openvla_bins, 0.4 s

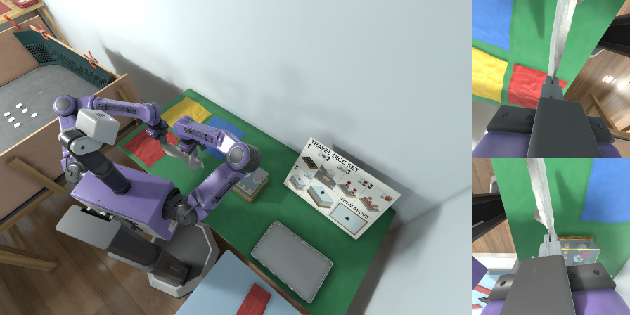R -203 -15 1146, 5 54 84, 47 -75 46, 2. L -369 -82 1202, 3 55 84, -47 75 -47, 2. Base. Camera 1146, -4 -54 -84

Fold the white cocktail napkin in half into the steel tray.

141 97 115 126 103 91 11 130 123 99 126 104 91 11 128 128 128
